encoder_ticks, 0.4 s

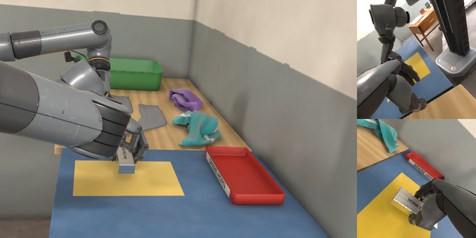R joints 71 -5 -81 76 32 -95 107, 488 233 59, 0 0 -100, 98 -20 0, 34, tips 16 25 123, 26 75 125, 6 76 124, -13 42 57. L joints 11 67 1 92 107 -103 -87, 452 433 92, -1 -1 -100, 17 99 -1, 44, tips 17 -17 123, 26 -77 124, 6 -77 124, -13 -40 67. Torso joints 624. Camera 183 -753 494, 39 87 -30, 92 -38 10
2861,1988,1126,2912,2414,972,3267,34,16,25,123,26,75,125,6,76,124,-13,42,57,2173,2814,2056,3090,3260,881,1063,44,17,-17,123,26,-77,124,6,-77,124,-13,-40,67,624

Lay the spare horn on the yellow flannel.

2885,1984,1076,2888,2451,1016,3300,19,22,57,111,24,57,120,6,60,119,-14,43,56,2170,2814,2057,3091,3260,882,1062,44,17,-17,123,26,-76,125,6,-77,124,-13,-39,67,624
